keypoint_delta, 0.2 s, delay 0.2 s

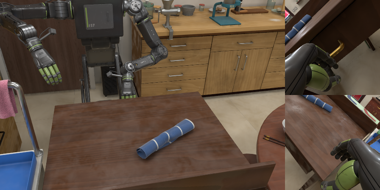R -387 569 1018, 18 98 4, 60 -8 -80, 66, tips 15 7 124, 21 88 126, 4 87 126, -13 88 122, -28 91 108. L -81 807 1119, 2 94 -34, -5 34 94, 10, tips 16 -31 125, 22 -62 127, 4 -51 123, -13 -54 122, -29 -64 112. Base. Camera 1496, 1 54 84, 100 -1 0

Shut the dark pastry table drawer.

R501500499491501512508500490t500492500i500506500m500507499r500507500l499505499 L501497522497526576496479432t500534499i500467498m500446499r500456499l501471496 B500500500
